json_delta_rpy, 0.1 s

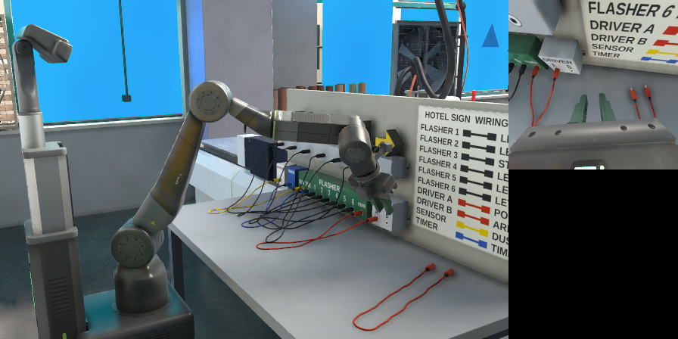R 646 -312 1000, 56 13 -82, 22 -97 0, 21. Base. Camera -210 -1261 1383, 44 87 -21, 89 -45 -2

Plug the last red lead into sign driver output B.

{"arm": {"position": {"x": 1.2, "y": -20.5, "z": -11.0}, "rotation": {"roll": -0.1, "pitch": -0.1, "yaw": 0.9}}}
